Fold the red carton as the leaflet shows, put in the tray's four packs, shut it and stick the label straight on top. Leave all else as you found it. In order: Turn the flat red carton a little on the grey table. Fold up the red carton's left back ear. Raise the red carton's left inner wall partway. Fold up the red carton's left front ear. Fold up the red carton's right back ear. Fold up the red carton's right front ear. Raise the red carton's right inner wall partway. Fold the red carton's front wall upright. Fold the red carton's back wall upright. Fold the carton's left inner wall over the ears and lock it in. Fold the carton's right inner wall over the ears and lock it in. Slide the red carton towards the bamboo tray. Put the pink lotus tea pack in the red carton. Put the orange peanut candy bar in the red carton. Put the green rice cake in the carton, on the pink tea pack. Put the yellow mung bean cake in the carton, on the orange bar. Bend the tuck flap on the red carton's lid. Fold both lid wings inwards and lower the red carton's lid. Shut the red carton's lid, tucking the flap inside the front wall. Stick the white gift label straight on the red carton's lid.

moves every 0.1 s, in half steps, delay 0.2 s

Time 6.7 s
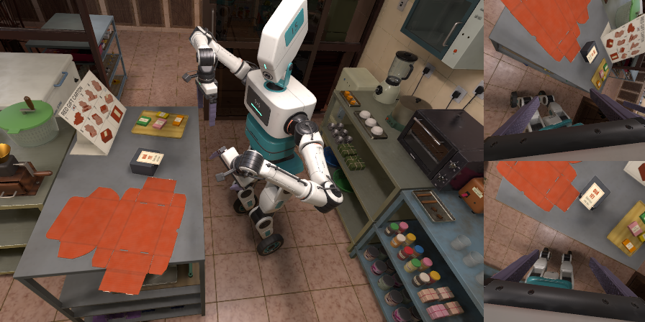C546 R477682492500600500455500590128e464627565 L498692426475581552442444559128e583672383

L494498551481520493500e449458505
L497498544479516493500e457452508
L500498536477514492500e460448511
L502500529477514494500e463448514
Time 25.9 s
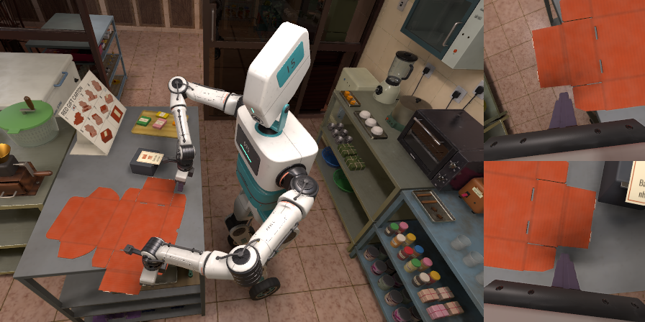C546 R449768454483598502509500600000e445664516 L440768346483599501509500600000e518676324

R500498483 L501498515
R499500485 L501500515
R495500490500498500500 L504500512500498500500
R481498500499488502500 L524500509499488502500
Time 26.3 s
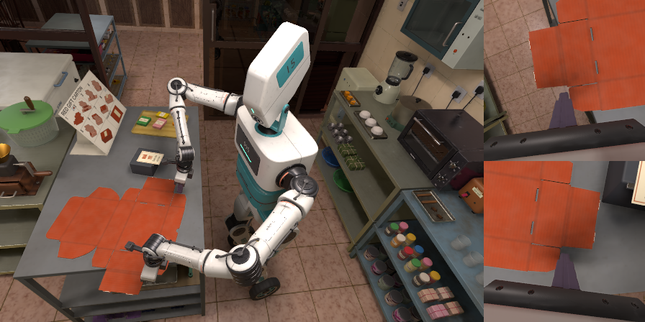C546 R448768451483598501508500600000e444665513 L440768349483599501509500600000e518675324

R463496502499478502500 L548498513501478503500
R451496501499470504500 L563498519503470503500e537482473
R445498499497464503500e509508535 L568500523504464501500
R440498495497462503500e508514531 L568500529504464501500
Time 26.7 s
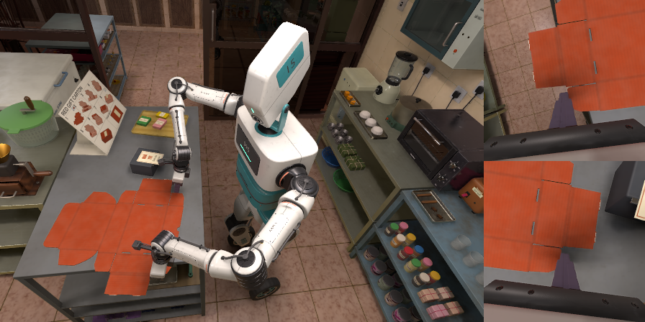C546 R442768452482598500494499600000e445663516 L448767350481598498494501600000e523673320

R439498493497462503500e506504519 L565502532501464503500
R449496488497468503500 L553500530501470503500
R462496488497476503500 L541500523504478501500
R475498497497486503500 L526500510504486499500
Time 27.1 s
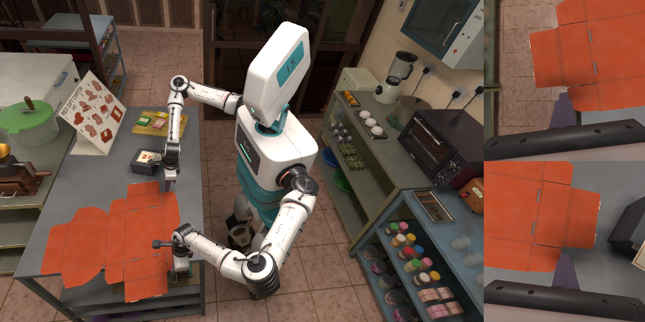C546 R429768452481598494467499594000e446665521 L463767355480598492467501594000e529671317

R487496508 L515498495
R493488514 L507490486
R496480511 L504480489500500500500
R497474508 L503474492
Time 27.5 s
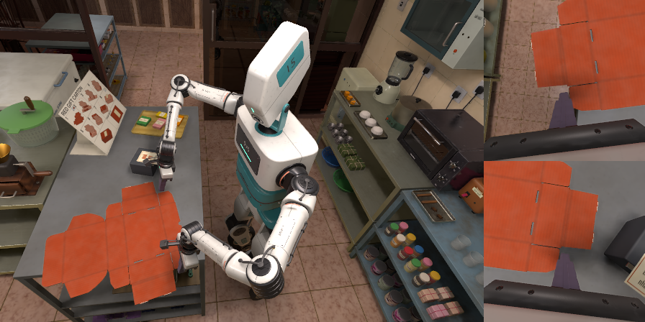C546 R426766453480598492463500593000e447664523 L466766354481598492463500593000e532671315

R498472506 L502474494
R497482503 L501482496
R499494502
hold
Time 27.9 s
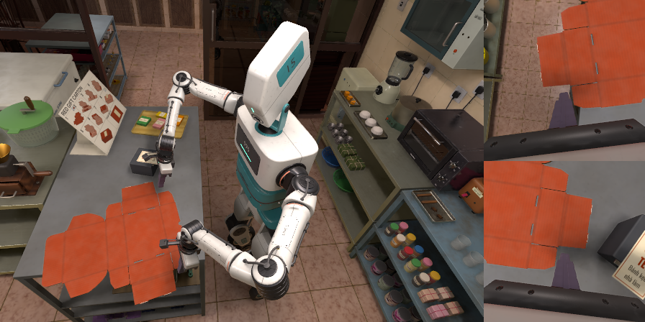C546 R426761454480598492463500593000e448662526 L466761353480598492463500593000e534669314

hold
R491496454496488505540e489492471 L464498487498500506500
R482492408492476510540 L429494472495500513500
R478490390491470514540 L415494465495500515500e474500512
R479488393489470513540 L414494467492502516500e469500516
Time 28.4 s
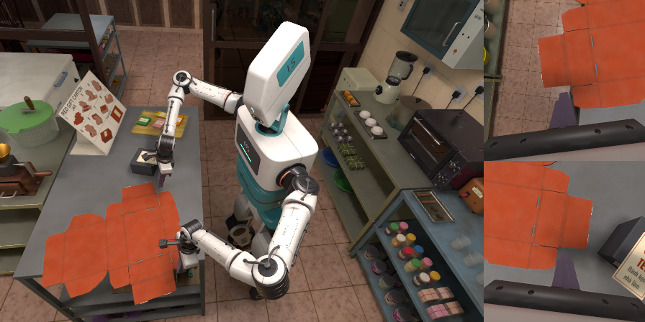C546 R424761448478597489457501590000e446661520 L461761351477597491463500593000e532669315

R480488395489472513540 L416492468492502516500e471504515
R479490393489472513540 L416492468494500517500e474508514
R478488390488470515540 L414492467494500517500e470508517
R480490395489470513540 L416494468494500517500e468510518
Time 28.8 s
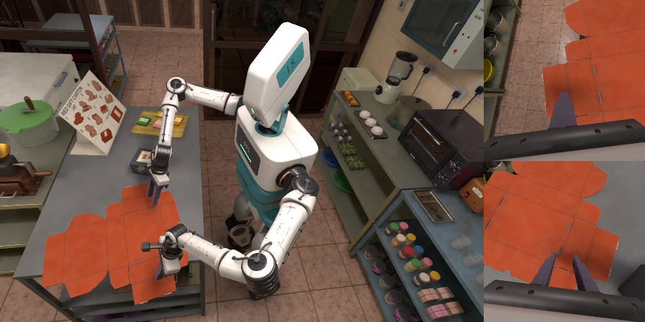C546 R419758421472593475436502577071e443662505 L440759343465593486463500593000e525670319

R480494401489472513530 L416494468494500517500
R481502410490476511500 L418498468493500514500
R488526440493484508500 L434520476497500509500
R495550473e501532475 L453542487
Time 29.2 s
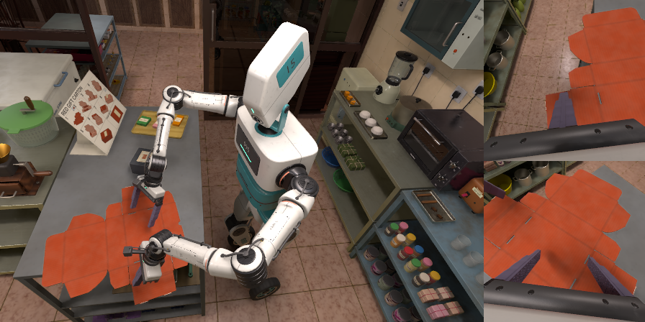C546 R415757401471588464423501564120e442666493 L424758337456588483463500593000e518673324

R500552494497498501500e499526485 L475546497499500502500
R501540503 L491534507
R502532505 L497518514
R504530506 L494504517
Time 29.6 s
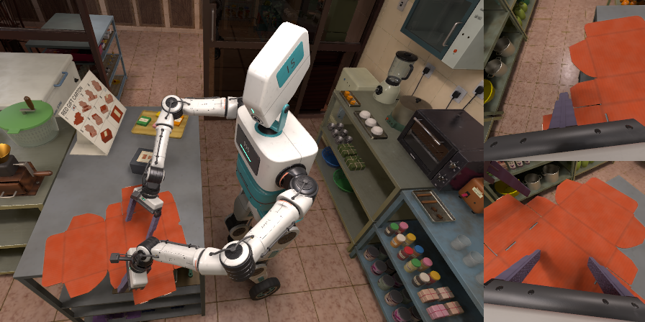C546 R414766395471587460419500559120e442672489 L415767335454587482463500593000e513679329

R505534508 L493492514
L493480514e495480502
L491470518e498480499
L491466520e498482499
